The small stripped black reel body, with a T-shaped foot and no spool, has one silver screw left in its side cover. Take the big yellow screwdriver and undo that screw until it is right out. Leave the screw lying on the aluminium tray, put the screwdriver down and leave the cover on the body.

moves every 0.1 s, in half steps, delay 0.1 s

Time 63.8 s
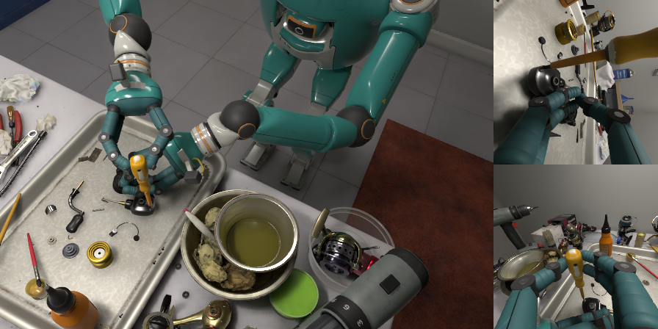C554 R468618335514526405402514489018t500481645i512515646m488517646e437592462 L459649344416539461454412512000t500507645i512499645m488499646e573652390

R504498500498538501500
R504500500500538500500
R506502499500538500500t500519491i500486494m500485494
R506500499498538501500t500518493i500487495m500486495e533490461
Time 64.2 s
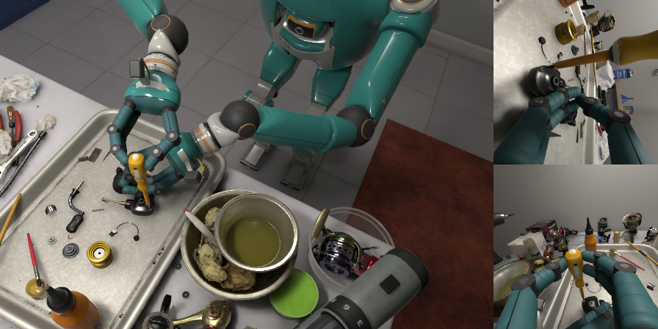C554 R468617336487526404402514517018t500481645i512515646m488517646e438600457 L459649344416539461454412512000t500507645i512499645m488499646e573652390

R506500499500538500500
R506498499500536500500
R506502499500536500500t500520491i500485494m500484494
R506502499500534500500t500518493i500487495m500486495
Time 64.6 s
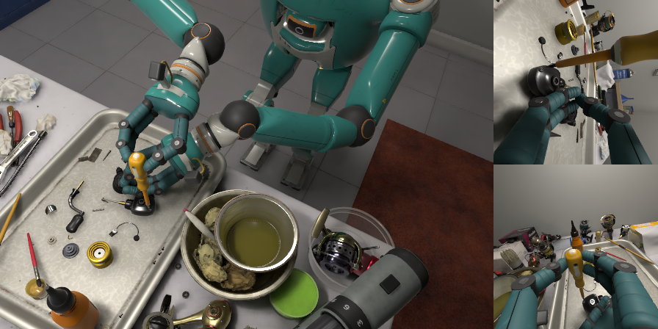C554 R469617336461526411411514543017t500482645i512515646m488517646e446599449 L459649344416539461454412512000t500507645i512499645m488499646e573651390

R505504497500526500500
R502504499500516500500t500516493i500488495m500487495
R500506500
R500506500501502502500
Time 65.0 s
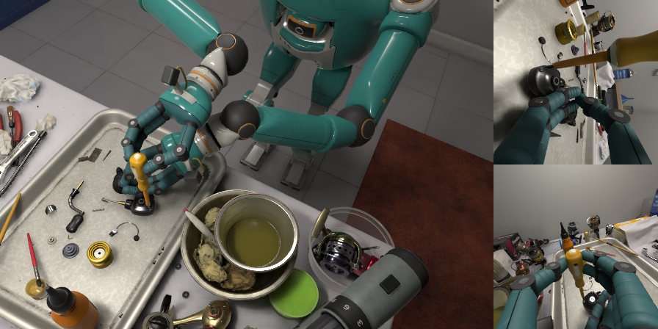C554 R469618336447526419419514557018t500481645i512515646m488517646e454600442 L459649344416539461454412512000t500507645i512499645m488499646e573651390

R500508500
R500508500500500500500
hold
hold
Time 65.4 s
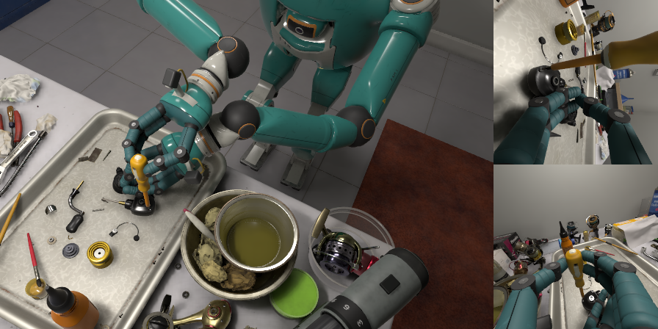C554 R469619336447525419419514558018t500482645i512515646m488517646e454600441 L459649344416539461454412512000t500507645i512499645m488499646e573651390

R499496498
R499492498
R502492499
R505498502
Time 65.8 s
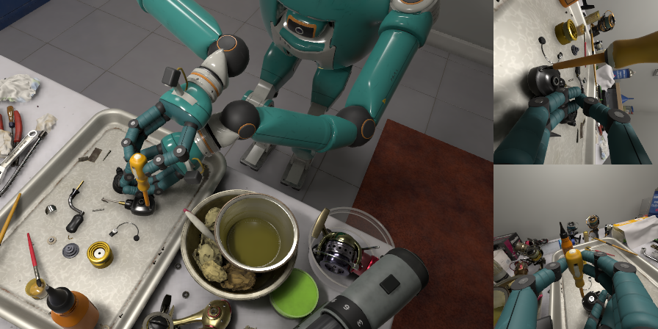C554 R469618336447525419419513557018t500482645i512515646m488517646e454600441 L459649344416539461454412512000t500507645i512499645m488499646e573651390

R504504503
R500506500
R499506498
R499508498
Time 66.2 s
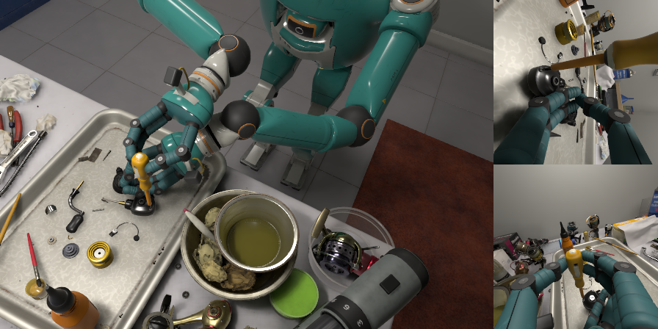C554 R470618336447525419419514557018t500482645i512515646m488517646e454600441 L459649344416539461454412512000t500507645i512499645m488499646e573651390

hold
Rt500519492i500486494m500485494
Rt500521490i500484493m500483493
Rt500524489i500482492m500482492
hold
R500500500
R499494498t500523489m500482493
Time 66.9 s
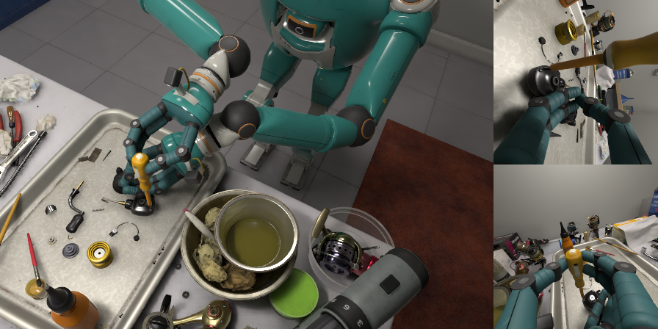C554 R470618336447525419419514557017t500482645i512515646m488516646e454600441 L459649344416539461454412512000t500507645i512499645m488499646e573651390

hold
R497500499t500518493i500486495m500486495
R497504499t500516493i500488495m500487495
R499506498
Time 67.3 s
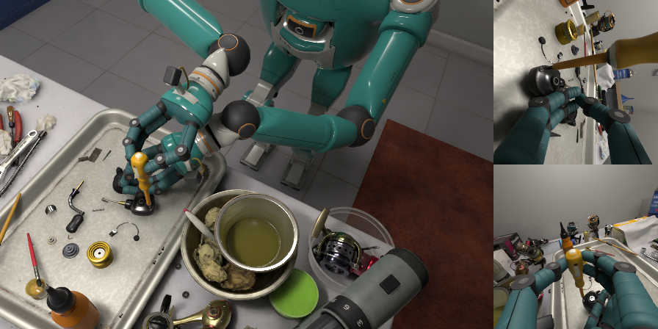C554 R470618336447525419419513557017t500482645i512515646m488517646e454600441 L459649344416539461454412512000t500507645i512499645m488499646e573651390

R500506500
R500508500
Rt500518493i500487495
Rt500520491i500485494m500484494
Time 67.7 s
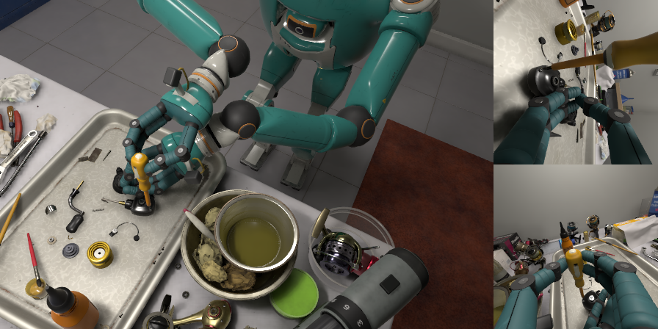C554 R470618336447525419419514557017t500482645i512515646m488517646e454600441 L459649344416539461454412512000t500507645i512499645m488499646e573651390

Rt500522490i500483493m500483493
Rt500523489i500482492m500482492
R499506498502498499500
R496506500502484499500
R491506500500468500500
R488506500500462500500
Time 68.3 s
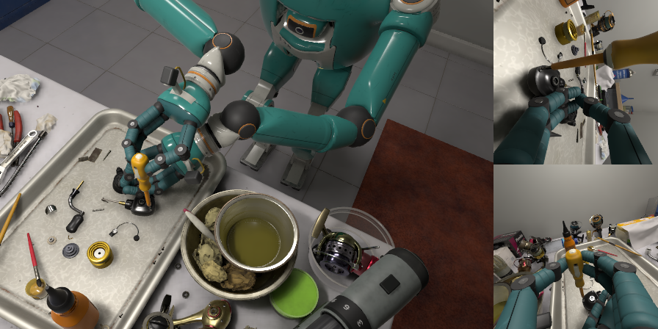C554 R470618336453525415415514551017t500482645i512515645m488516646e452600443 L459649344416539461454412512000t500507645i512499645m488499646e573651390

R490506499502460499500
R491506500502460499500e457496546
R491508500502460499500e462494546
R492508498500460500500e469494540
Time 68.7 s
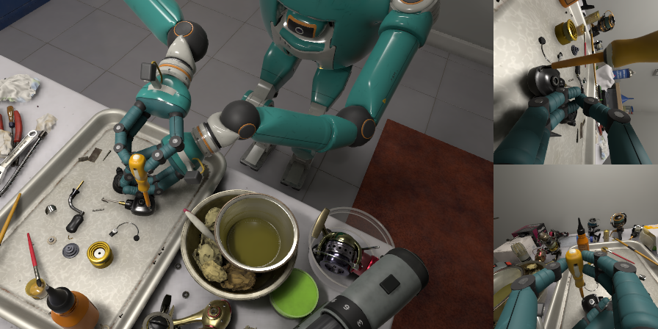C554 R468618336480525405404514524017t500482645i512515645m488516646e442600453 L459649344416539461454412512000t500507645i512499645m488499646e573651390

R492508498500460500500
R492508498502460499500
R492508498502460499500
R494508497502460499500
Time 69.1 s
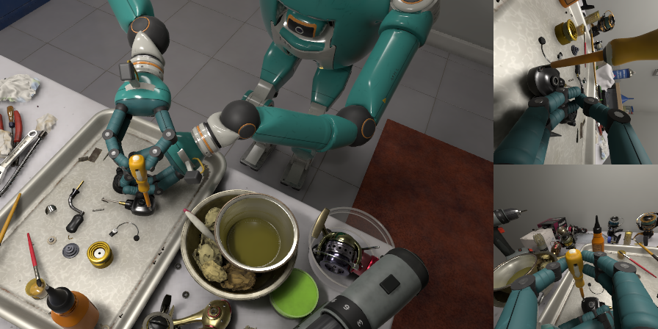C554 R468618335508525404401514495017t500482645i512515645m488516646e436598460 L459649344416539461454412512000t500507645i512499645m488499646e573651390

R494508497500462500500
R491508496500462500500e535432481
R490502494500460500500t500522490i500484493m500484493e541450471
R491502496503460501500i500483493m500483493
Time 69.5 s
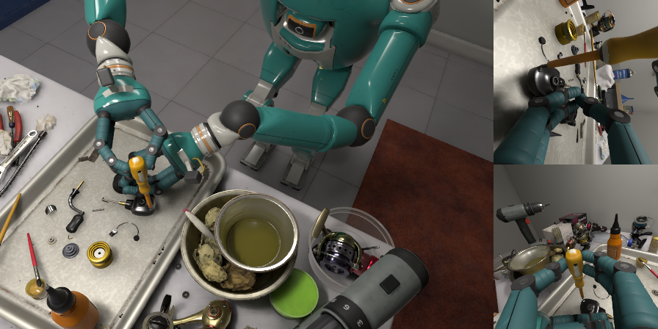C554 R467619335536525410407514467017t500482645i512515645m488516646e440586460 L459649344416539461454412512000t500507645i512499645m488499646e573651390

R494502497503462501500t500520491i500485494m500485494
R495500496500462500500t500522490i500483493m500483493
R497502495500464500500t500521491i500484494m500484494
R498502496500476500500
